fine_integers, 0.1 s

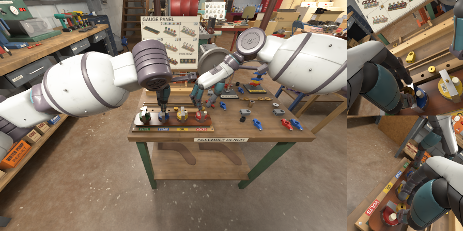R 688 -129 118, 0 6 -100, -16 99 6, 19, tips 21 38 153, 33 77 155, 9 77 154. L 686 46 117, 5 0 -100, -99 -16 -5, 19, tips 22 -38 153, 34 -77 155, 9 -78 154. Base. Head 0 43. Camera 263 0 449, 73 0 -68, 0 -100 0
68840,-12874,11770,-2509,31287,945,1875,2103,3825,15286,3339,7738,15461,914,7742,15423,68584,4574,11706,-23672,20166,-664,1940,2153,-3793,15340,3409,-7738,15500,932,-7807,15436,0,0,0,14,7502

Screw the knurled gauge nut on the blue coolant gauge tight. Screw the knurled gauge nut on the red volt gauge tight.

68830,-12793,11842,-5902,30992,861,1875,2094,3825,15282,3336,7734,15463,912,7692,15418,68577,4523,11260,-25712,17304,-502,1974,2143,-3799,15342,3408,-7731,15501,935,-7861,15427,-17,-3,0,20,7505
